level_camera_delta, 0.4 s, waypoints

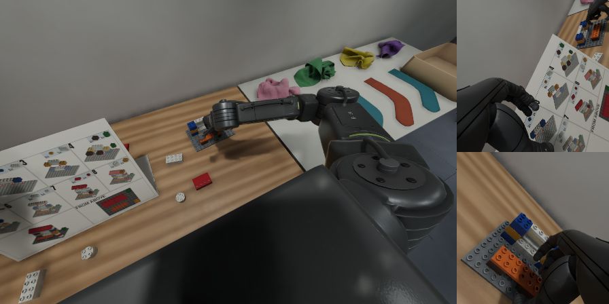R -67 486 371, 0 100 0, -51 0 86, 33, tips 15 9 97, 13 73 100, 5 36 74, -8 34 55, -18 33 50. L -489 244 57, 0 100 0, -13 0 -99, 44, tips 13 -11 104, 20 -67 105, 5 -68 106, -9 -34 55, -18 -33 50. Base. Camera 560, 0 86 51, 100 0 0

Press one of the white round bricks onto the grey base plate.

R500500500500500500547t498481506i506514505m501552531r500500500l500500500 L500500500t500500500i500499500r500500500l500500500 B500500500
